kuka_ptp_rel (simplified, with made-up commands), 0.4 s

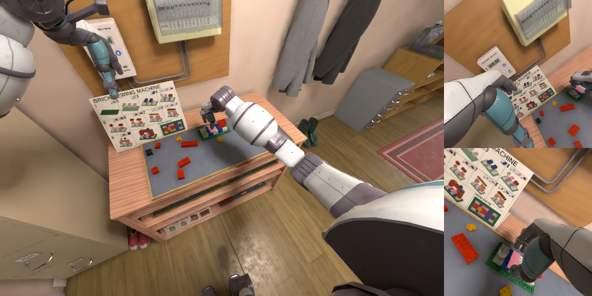R joints 51 28 -33 92 28 -72 22, 802 -179 885, 1 0 -100, 99 15 1, 42, tips 21 27 153, 33 89 155, 9 89 154. L joints 87 39 -49 115 52 -105 55, 688 130 1250, 0 0 -100, -100 0 0, 119, tips 22 14 152, 30 -130 154, 6 -130 154. Torso joints 527. Camera 150 -25 1496, 59 -21 -78, -33 -94 0

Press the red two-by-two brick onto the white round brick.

R: PTP_REL {A1 -1.70, A2 -4.39, A3 -3.61, A4 4.84, A5 -5.67, A6 -3.41, A7 4.86}
R: GRIP(42.2)
L: PTP_REL {A1 -0.13, A2 0.09, A3 0.01, A4 0.06, A5 0.02, A6 0.07, A7 0.00}
